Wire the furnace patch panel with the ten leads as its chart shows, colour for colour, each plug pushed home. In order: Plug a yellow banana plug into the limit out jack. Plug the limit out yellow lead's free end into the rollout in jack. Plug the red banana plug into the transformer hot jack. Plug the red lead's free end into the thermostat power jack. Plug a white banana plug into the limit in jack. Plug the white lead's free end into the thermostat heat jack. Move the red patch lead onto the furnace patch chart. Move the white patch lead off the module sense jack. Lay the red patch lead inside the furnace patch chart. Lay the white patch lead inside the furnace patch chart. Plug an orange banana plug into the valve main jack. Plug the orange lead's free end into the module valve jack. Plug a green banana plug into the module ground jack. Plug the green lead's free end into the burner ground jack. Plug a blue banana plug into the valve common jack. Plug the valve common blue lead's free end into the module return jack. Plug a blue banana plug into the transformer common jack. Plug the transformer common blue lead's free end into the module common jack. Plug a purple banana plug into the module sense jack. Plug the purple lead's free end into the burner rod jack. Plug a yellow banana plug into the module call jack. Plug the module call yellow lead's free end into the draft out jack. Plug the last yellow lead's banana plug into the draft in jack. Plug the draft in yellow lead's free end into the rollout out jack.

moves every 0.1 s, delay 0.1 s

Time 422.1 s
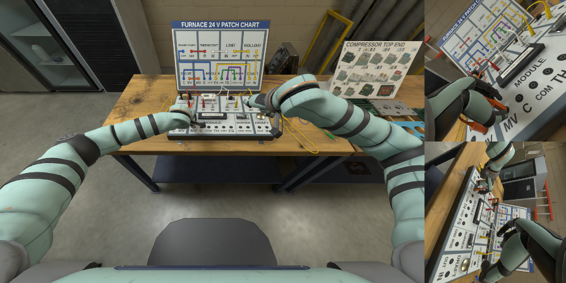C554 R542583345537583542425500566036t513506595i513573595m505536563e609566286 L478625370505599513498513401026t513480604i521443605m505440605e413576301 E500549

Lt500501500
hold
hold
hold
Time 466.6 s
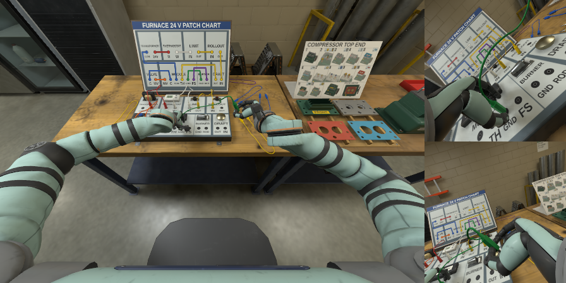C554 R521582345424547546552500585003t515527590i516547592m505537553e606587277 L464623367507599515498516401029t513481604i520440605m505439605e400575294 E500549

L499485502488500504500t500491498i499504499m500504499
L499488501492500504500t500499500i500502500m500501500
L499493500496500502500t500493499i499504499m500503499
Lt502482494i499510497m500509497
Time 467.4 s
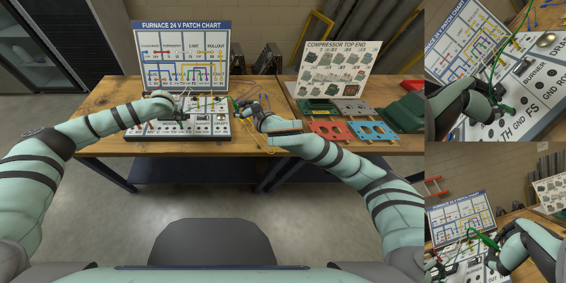C554 R521582345424547546552500586003t515527590i516547592m505537553e606587277 L464618368500600500498500400008t514468602i519449604m505447603e403568299 E500549

Li500501501m500502501
Li500503501m500504501
Li500504500
Lt500499500
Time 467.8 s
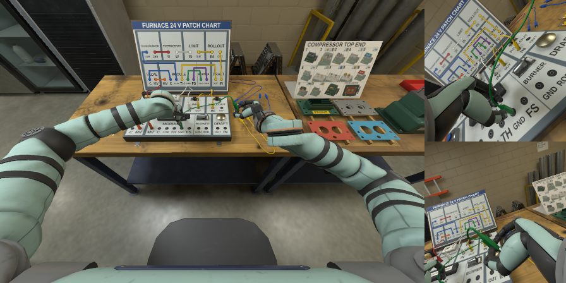C554 R521582345424547546552500586003t515527590i516547592m505537553e606587277 L464618368500600500498500400014t513477604i520450606m505450605e403568299 E500549

Lt501484496i499507497m500506497
Lt500498500i500501500m500502500
Lt500497501
Lt500501502
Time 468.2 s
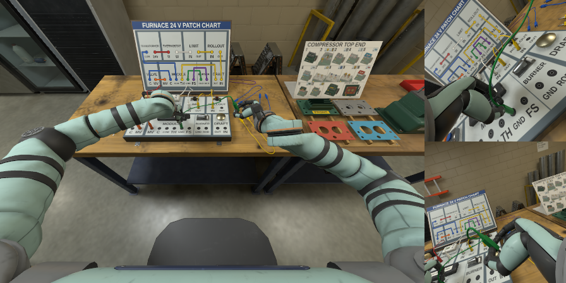C554 R521582345424547546552500586003t515527590i516547592m505537553e606587277 L464618368500600500498500400003t513470603i520454604m505454605e403568299 E500549

Lt500498501
Lt501492498i499504499m500504498
Lt502480491i498511496m499510495
Lt500499500i500499500m500499500
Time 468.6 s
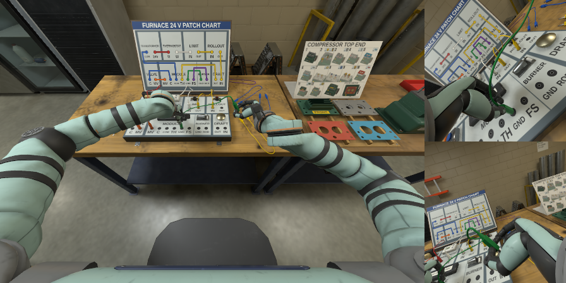C554 R521582345424547546552500586003t515527590i516547592m505537553e606587277 L464618368500600500498500400000t513468604i520455605m505455605e403568299 E500549

L500501499
L499505499t500504502m501494503
L499507499t500503501i500497501m501495502
L500509498m501495503
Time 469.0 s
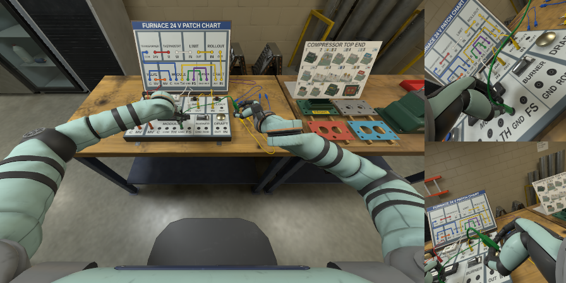C553 R521582346424547546552500586003t515527590i516547592m505537553e606587278 L463619368501600500498500400002t513469604i520453605m505455604e403569299 E500549

L500510498i500500501
Rt502507497i501494497 L500511498i500501500m500493504
L500508499m500493504
Lt499499500m500492505
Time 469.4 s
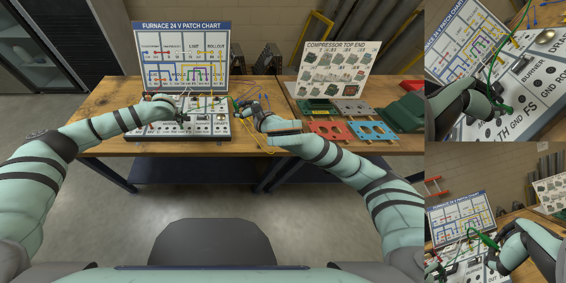C553 R521582346424547546552500586003t516527590i516547592m505537553e606587278 L464621368500600501498501400003t513470605i520452606m505456603e403570300 E500549

Lm501491506
Lm501490506
L500508498499500500500
Lt500498500m501489507
Lm501488507
Lm501487507
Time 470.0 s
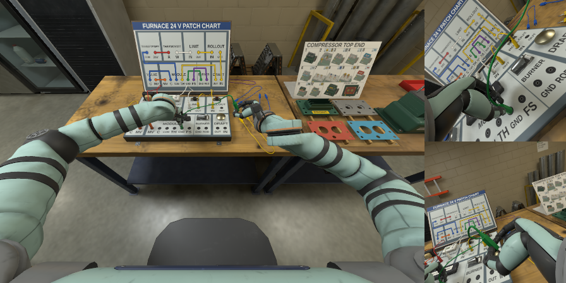C553 R521582346424547546552500586003t517527590i516547592m505537553e606587278 L464621369500600501498501400002t512469605i520453606m505456603e403570300 E500549

L500508498t500498500
L500504498m501486507
L500501498t500500499i500498500m501483507
L500501499t500507499i500493500m501476505
Lt500514499i500487500m501469503
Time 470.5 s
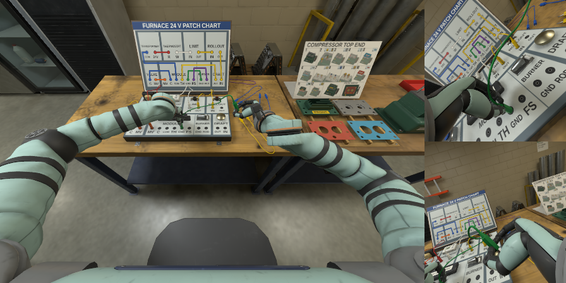C553 R521582346424547546552500586003t517527590i516547592m505537553e606587278 L464620368500600500498500400003t513468605i520452606m505453605e403569300 E500549

Lt500516500i500486500m500465500
Rt499507497 Lm500494497
Lm499508497
Lm500513499
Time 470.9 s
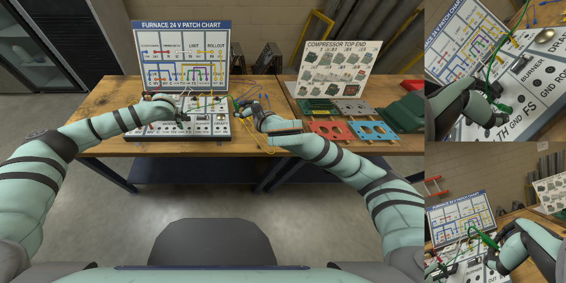C554 R521582345424547546552500585003t516527590i516547592m505537553e606587277 L464621367500600500498500400040t512484604i520438606m506425606e403570299 E500549

Lm500508499
hold
hold
L500494499
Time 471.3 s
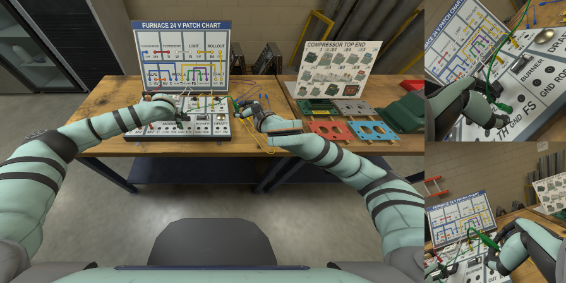C554 R521582345424547546552500585003t515527590i516547592m505537553e606587277 L464621367500600500498500400036t512485604i520437605m506436605e403570299 E500549

L500489499
L500480499e499488504
L502472498t500503500i500497500m500497500e497483504
L505465496501500499500
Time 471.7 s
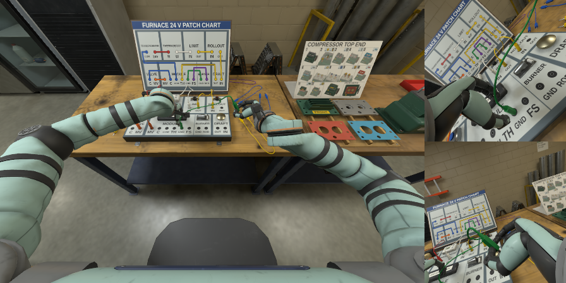C554 R521582345424547546552500586003t515527590i516547592m505537553e606587277 L464614367500600500498500400036t512485604i520437605m506436605e403566299 E500549

L508459496501501497500i500497500
L512456494502502496500
L515455492502502495500
L518454491502502494500
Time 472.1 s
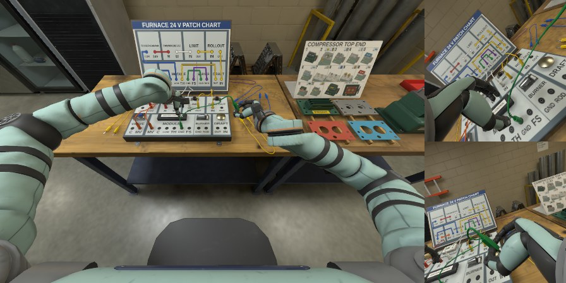C554 R521582345424547546552500586003t515527590i516547592m505537553e606587277 L468597365505600503496503400042t512488604i520434605m506433605e401558301 E500549

L520454490503503494500
L521455490503503494500
L522456489503503494500
L524461488503503493500
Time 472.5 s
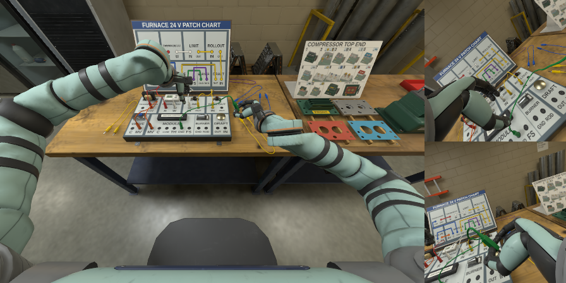C554 R521582345424547546552500586003t515527590i516547592m505537553e606587277 L477577361515599507493508401042t512488604i520433605m506433605e402550303 E500549

L527467487503503493500
L533478484503504492500
L539488482504504492500
L542495481504503492500
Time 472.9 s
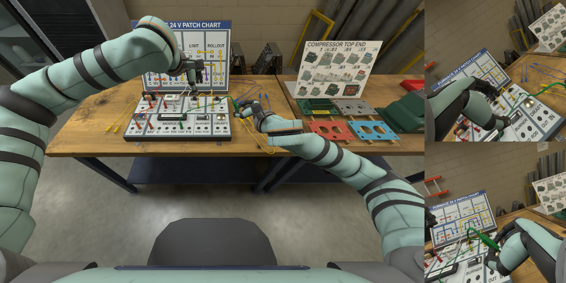C554 R521582345424547546552500586003t515527590i516547592m505537553e606587277 L491565355526596510489514402042t512488604i520433605m506433605e407545305 E500549

L543499481504503491500
L541501481504504492500
L534501483503503493500
L524500488503502495500
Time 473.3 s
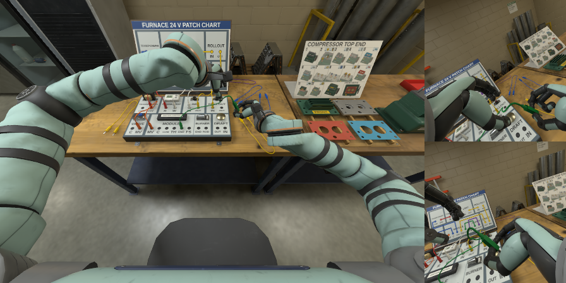C554 R521582345424547546552500585003t515527590i516547592m505537553e606587277 L510565347538592514486521403042t512488604i520433605m506433605e417548309 E500549

L514499493502502497500
L506499496
L500499498500500499500
hold
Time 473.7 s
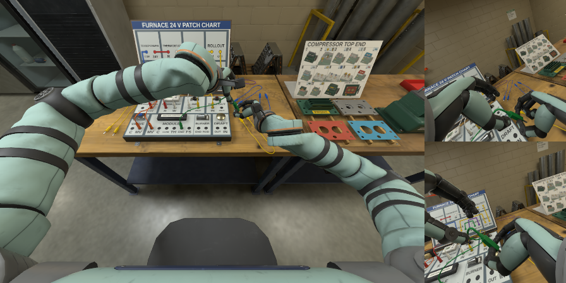C554 R521582345424547546552500586003t515527590i516547592m505537553e606587277 L516565345542590515485523404042t512488604i520433605m506433605e422550311 E500549

hold
hold
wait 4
L499503500499502499500t500498500i500501500
L501507501497505497500t501494500i500503500m500502500
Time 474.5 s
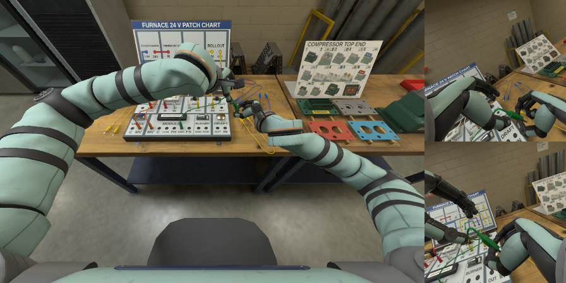C554 R521582345424547546552500586003t515527590i516547592m505537553e606587277 L516565345542590515485523404042t512488604i520433605m506433605e421550310 E500549

L502511502496507495500t500497500i500502500
L503514502495508494500t500497500
L504515501496506495500t500493499i500504499m500504499
L505514499497504497500t500497500i500504500m500505500
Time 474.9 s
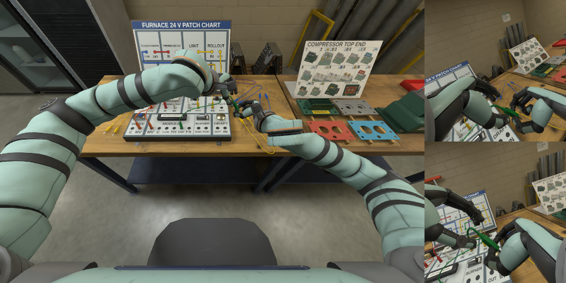C554 R521582345424547546552500586003t515527590i516547592m505537553e606587277 L517570346548587505477518404037t513484604i520435606m506435605e419556309 E500549

L505510498t500499500i500501500m500501500
L504506497500501499500t500495499i500503500m500503500
L502503498t500501500i500501500m500502500
Lt500496500i500503500
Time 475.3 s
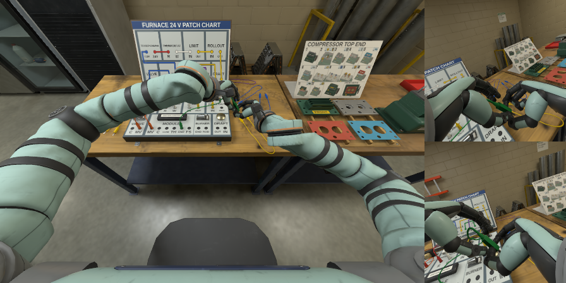C554 R521582345424547546552500585003t515527590i516547592m505537553e606587277 L519576345551586501474516405030t513480604i520438605m506438605e420561308 E500549

Lt500502500i500501500
Lt500500501i500502500m500502500
Lt500497500i500505500m500504500
Lm500504500
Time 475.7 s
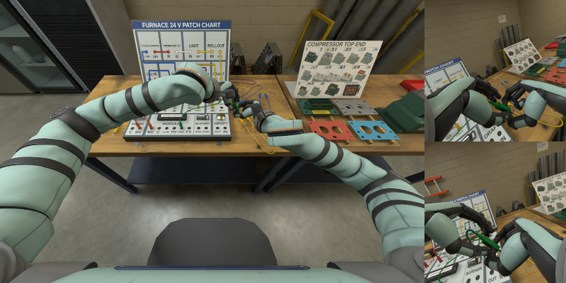C554 R521582345424547546552500586003t514527590i516547592m505537553e606587277 L520576345551586500474516405027t513480604i520441605m506440605e420561308 E500549

Lt500495500i500505500m500504500
Li500505500m500504500
Lt500496500i500505500m500504500
Lt500495500i500505500m500504500
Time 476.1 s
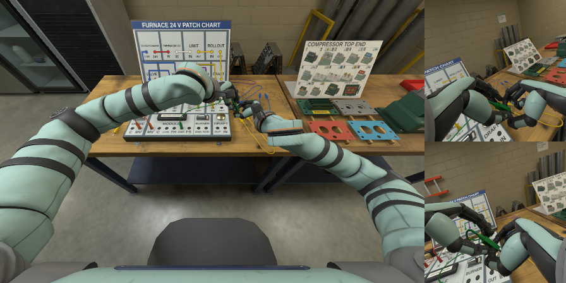C554 R521582345424547546552500586003t514527590i516547592m505537553e606587277 L520576345551586500474516405018t513477605i520447605m506445605e420561308 E500549

Lt500495500i500505500m500504500
Lt500494500i500505500m500504500
Lt500494500i500505500m500505501
Lt500498499i500506499m500505500
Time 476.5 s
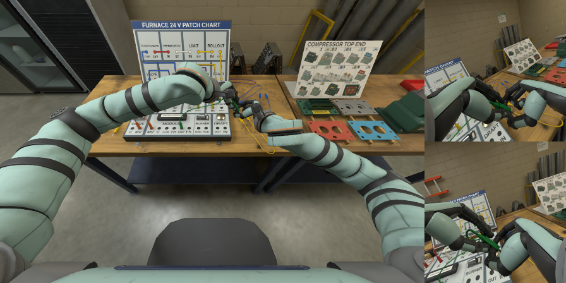C554 R521582345424547546552500586003t514527590i516547592m505537553e606587277 L520576345551586500474516405010t513474605i520452606m506450605e420561308 E500549

Li500501500m500505500
Lt500490497i499503499m500502498
Lt501483495i498505498m499504497
Lt501481494i498507497m499505496
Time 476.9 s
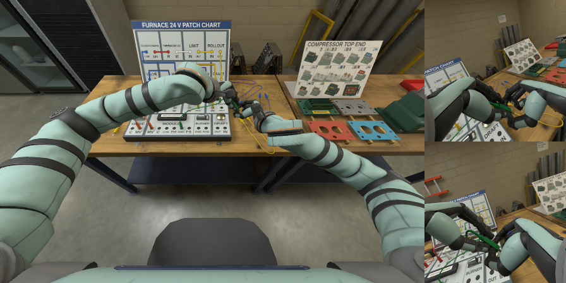C554 R521582345424547546552500586003t514527590i516547592m505537553e606587277 L520576345551586501474516405007t513474605i520455606m506453606e420561308 E500549

Lm499506497
Lt502482494i498508497m500507497
hold
hold
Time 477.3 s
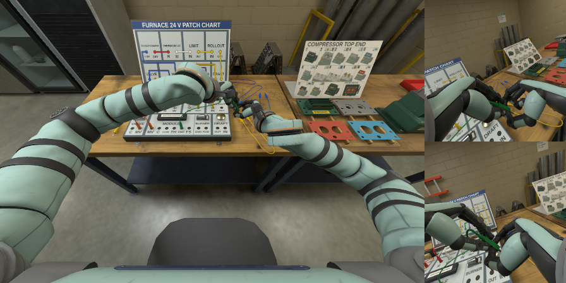C554 R521582345424547546552500586003t514527590i516547592m505537553e606587277 L520576345551586500474516405004t513471605i520455605m505453605e420561308 E500549

Rt502505498i501495498 Lm499508496
Rt500502499i500498499
Rt500499500i500501500
Rt500498500i500501500
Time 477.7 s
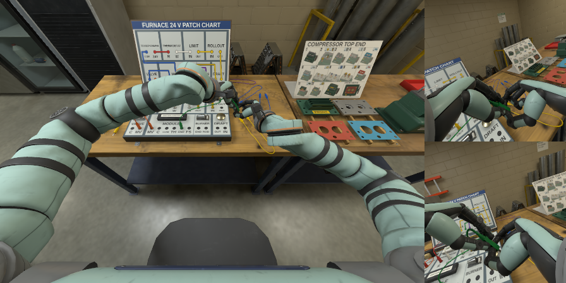C554 R521582345424547546552500586003t515527590i516548592m505537553e606587277 L520576345551586500474516405004t513471605i520455606m505453605e420561308 E500549

Rt500498500i500501500
Rt500497500i500502500 Li497509496m500507497
Rt500494500i499507499m500500501
Rt499489501i498512499m500499505
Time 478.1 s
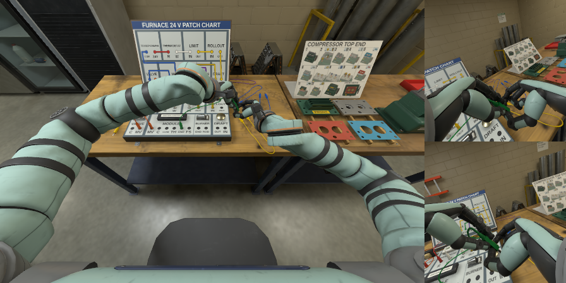C554 R521582345424547546552500586006t514525590i515550592m505537553e606587277 L520576345551586501474516405003t512470605i520455606m505453605e420561308 E500549

Rt500492501i499510499m500499506
Rt500498500i499505500m500499506
R500498498t500502499i500501500m500500505
R504496496i500499500
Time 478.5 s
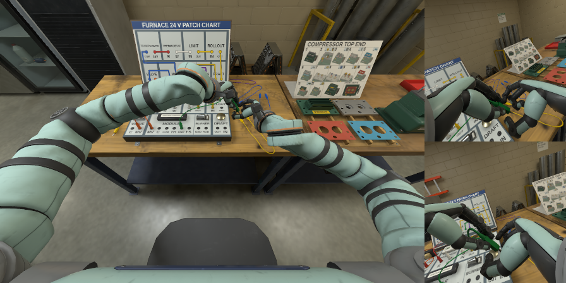C554 R521582345424547546552500586020t514516591i514561591m505536559e606587277 L520576345551586501474516405004t512470605i520454606m505453605e420561308 E500549

R509493494
R516490492500499499500t500501500
R522488491500497497500t500497500i500503500m500500501e526476488 L499498499
R524490494499494495500t499491501i499509500 L496500502500499502500
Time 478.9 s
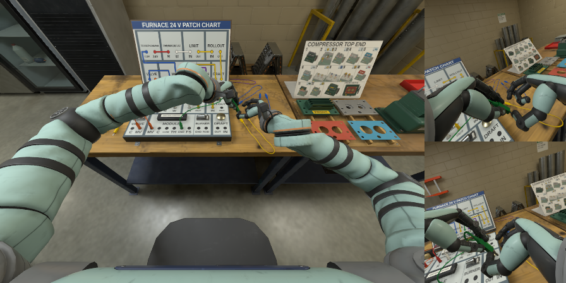C554 R525579343424547545551500586017t514518590i514560591m505536562e610584275 L520576345551586501474516405004t512470605i520454606m505453605e420561308 E500549

R523493498498491493500t499488504i499512504 L492504506500497504500
R520498504497489491500t499490504 L485509512501495507500
R516501508496487490500 L477513519501493511500
R515502511496486489500 L471517524501492513500
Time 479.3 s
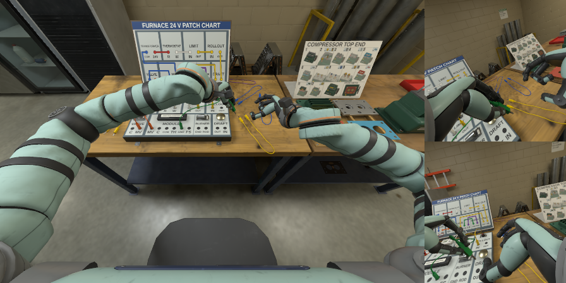C554 R535578342425556534540498592033t513508593i513571595m505536562e621569269 L516579349546589503477515404004t512470605i520454606m505453605e419560309 E500549

R515503512497486489500 L469519526501491515500
R515503511497486488500 L468521527502490516500
R515503511498486488500 L467520527502490516500
R514503511499486489500 L468519522501490514500
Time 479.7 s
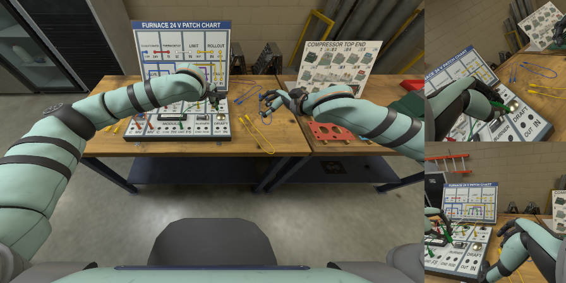C554 R543580347430570514519499598036t512506595i513573595m505536563e625556268 L502588361524597510487513402004t512470605i520454606m505453605e418558308 E500549

R513503510500486488500 L469519514501491513500
R513504510501486488500 L471519504502494510500
R513504511501486488500 L474520494501496507500
R513504510502486488500 L480522489
